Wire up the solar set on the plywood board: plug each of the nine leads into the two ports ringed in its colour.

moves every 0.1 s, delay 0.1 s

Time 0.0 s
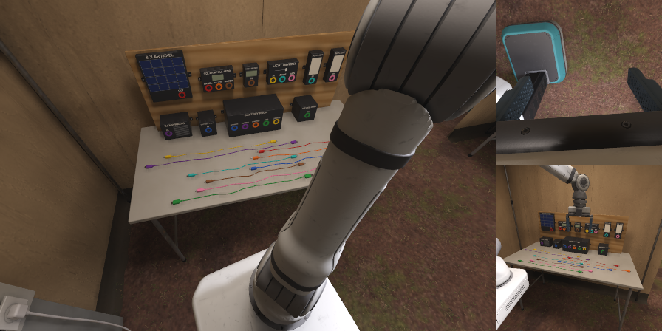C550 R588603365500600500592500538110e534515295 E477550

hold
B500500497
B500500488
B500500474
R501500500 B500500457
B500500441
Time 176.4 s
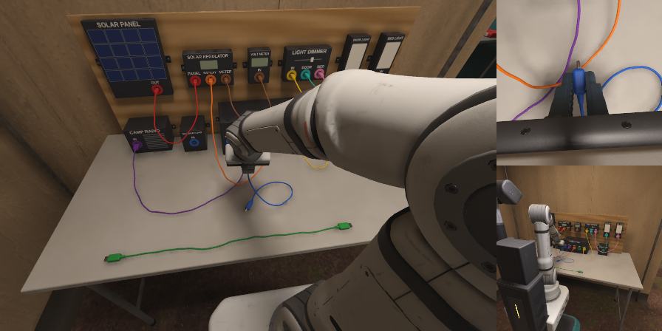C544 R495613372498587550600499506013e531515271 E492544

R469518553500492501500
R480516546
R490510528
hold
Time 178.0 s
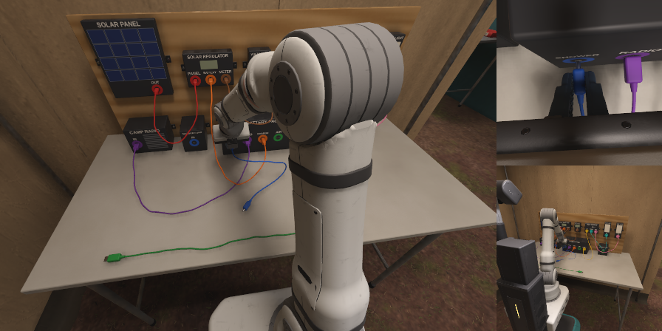C544 R485620404494587549599500513013e518521302 E492544

R497501515
R497501516
R497501513
hold
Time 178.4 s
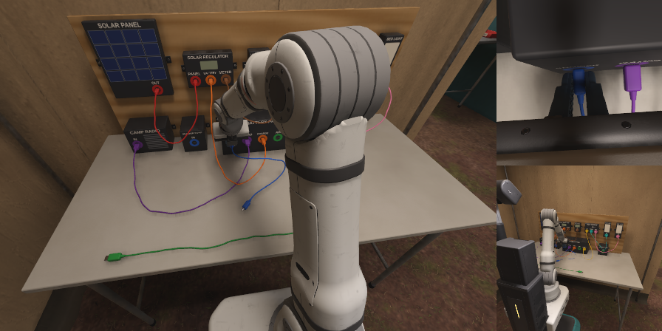C544 R484620406494588548599500513013e518522305 E492544

hold
hold
hold
R498501506
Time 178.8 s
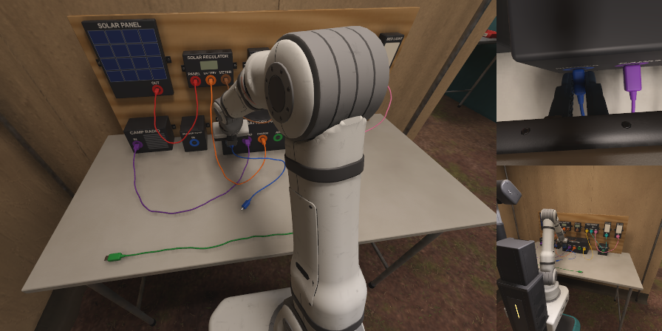C544 R484620406494588548599500513013e518522305 E492544

R500501500
R500500498
hold
hold
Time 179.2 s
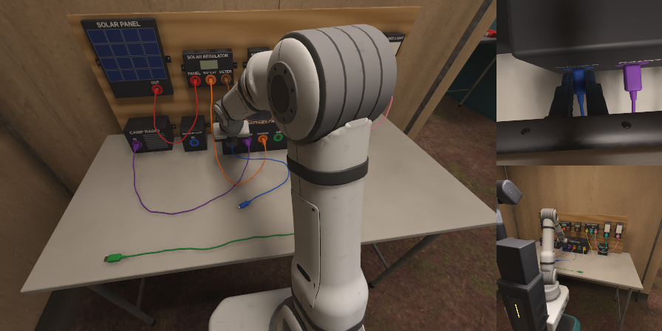C544 R485620405493587550599500513013e518521302 E492544

hold
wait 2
R500500498500500500515
hold
hold
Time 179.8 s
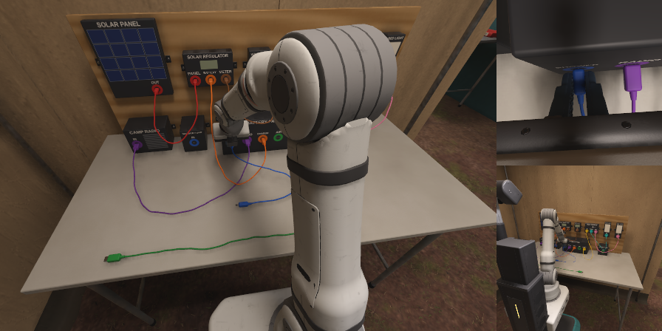C544 R485620405493586550599500513013e518521302 E492544

hold
hold
hold
R500498498
R501490489499500500500
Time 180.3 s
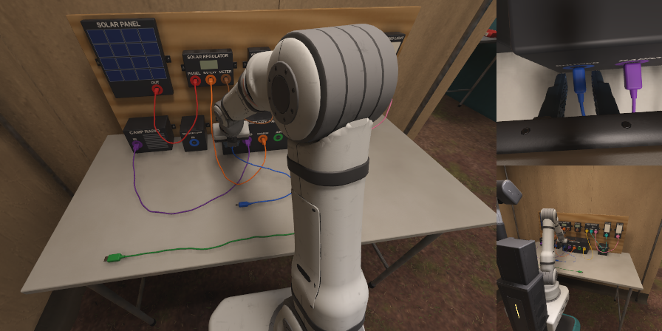C544 R485620405493587550599500513028e518521302 E492544

R503482476
R506480460497498500503
R508485447494497499500
R510491436491495498500
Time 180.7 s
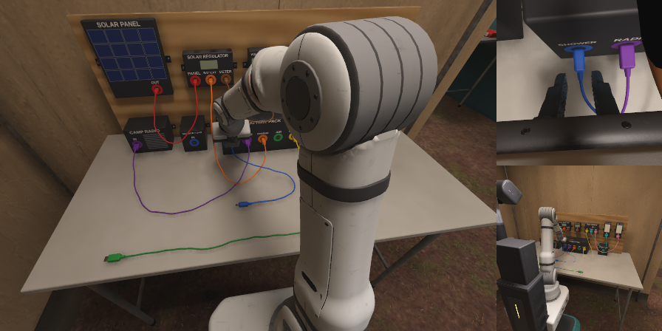C544 R486614393493588547599500515028e523517288 E492544

R511495430490491498500
R511498432491482498500
R511499439492473498500
R510501450494467498500
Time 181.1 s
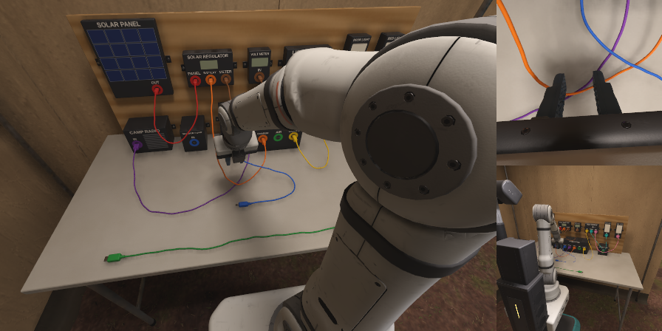C544 R490612367488593535595500532031e532515269 E492544

R510502460496465498500
R509502468498464498500
R508501473498464499500
R507502476499464499500
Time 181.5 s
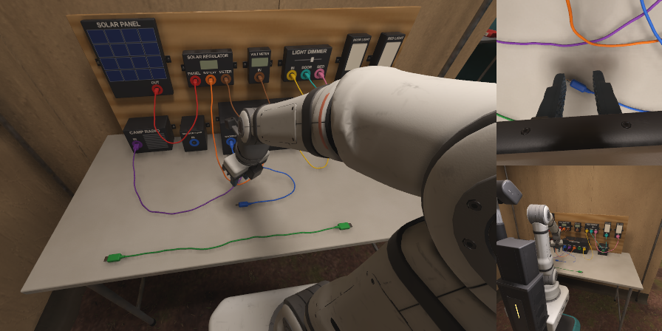C544 R494612350476595520564500577031e535515259 E492544

R507502479499465500500
R507502481499467500500
R507502483499469500500
R507502485500470500500
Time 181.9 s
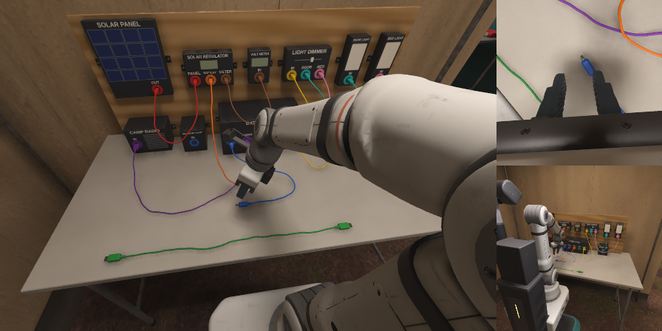C544 R497613343470595508528500596031e535515257 E492544

R507502486500470500500
R507502487500468501500
R507503488500466501500
R508503490500465502500
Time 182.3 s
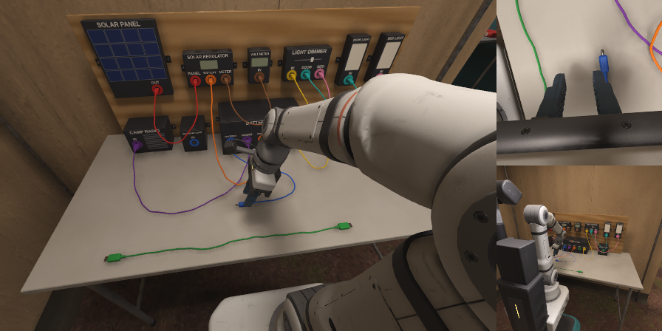C544 R500614336469595493479500598031e534515260 E492544

R508503493499465502500
R507503499498465503500
R506504506497465504500
R504505520495466505500
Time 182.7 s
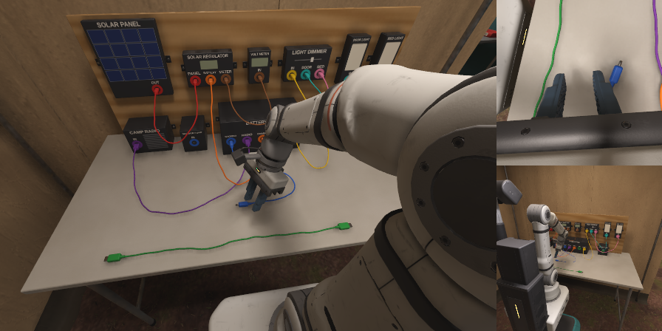C544 R503615335472594479440500580031e532515270 E492544

R501505533493469506500
R498505542491478506500
R496504541492488506500
R497503527495495504500
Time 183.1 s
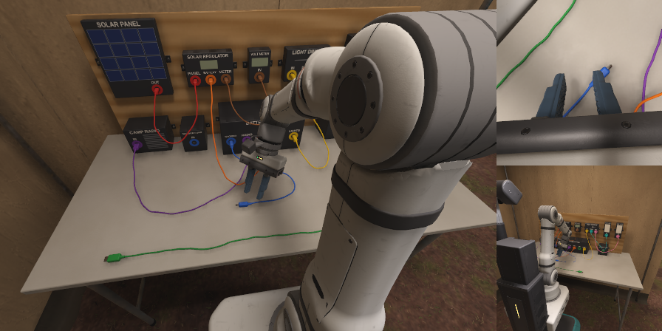C544 R503617348476588460415501552031e528518295 E492544

R498501511
hold
hold
hold
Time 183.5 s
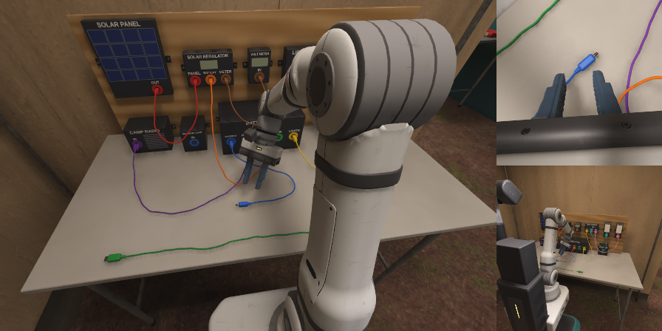C544 R502618353475586456413500550031e528520299 E492544

R501499491500508500500
R501499482500516500500
R502499476500524499500
R501499478500528499500
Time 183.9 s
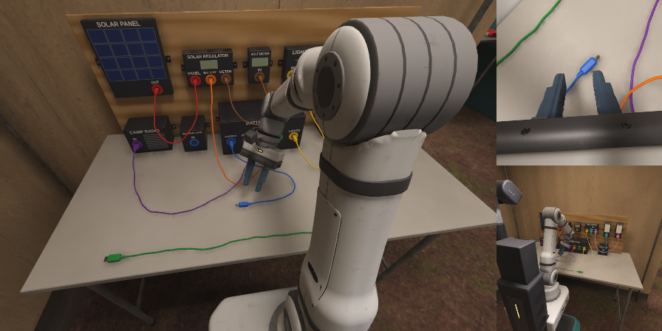C544 R502618349469586460421500562031e529517292 E492544

R501500484500531500500
R500500491500532500500
R499500501500532500500
R498500509500531500500
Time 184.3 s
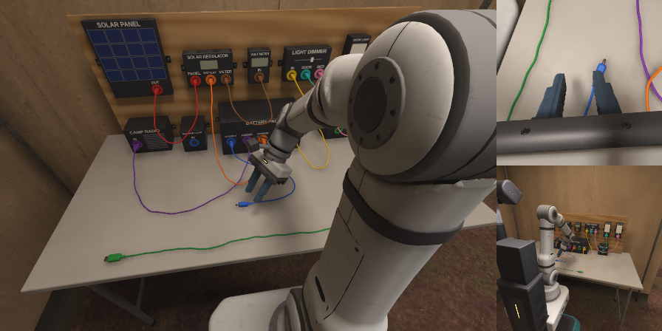C544 R503618343455587477455500589031e532515278 E492544

R498501513500526500500
R498501514500521499500
R499500510500512499500
hold
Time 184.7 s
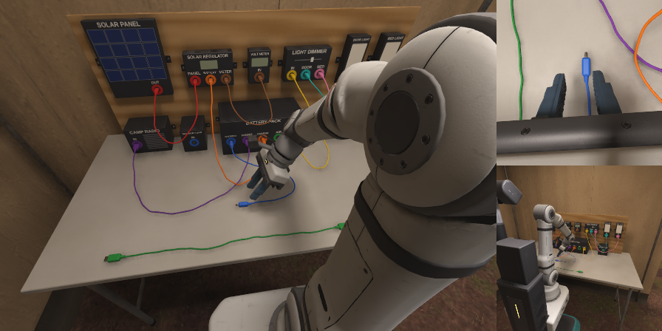C544 R502618348451587494488500599031e532515275 E492544

R500500501
hold
hold
R494512499
R489523499
